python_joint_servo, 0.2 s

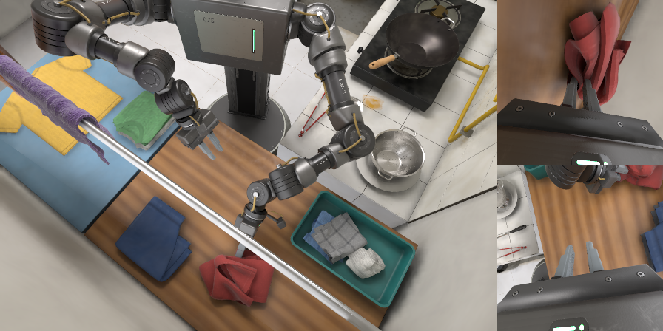R joints 120 14 -106 112 -45 5 -50, 500 38 948, 23 47 -85, 90 -44 0, 24. L joints 73 31 -76 86 -40 -44 15, 752 170 808, 79 -15 -59, 58 -11 81, 12. Torso joints 577. Base. Camera 841 224 1751, -37 -9 -93, -22 98 -1
right.servo_j([2.099, 0.246, -1.848, 1.950, -0.791, 0.080, -0.869])
right.gripper.move(0.024)
left.servo_j([1.270, 0.538, -1.328, 1.508, -0.698, -0.761, 0.256])
left.gripper.move(0.012)
torso.move(0.577)
base.move(0.000, 0.000, 0.000)

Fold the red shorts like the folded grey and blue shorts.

left.servo_j([1.271, 0.537, -1.327, 1.507, -0.700, -0.760, 0.256])
left.gripper.move(0.006)
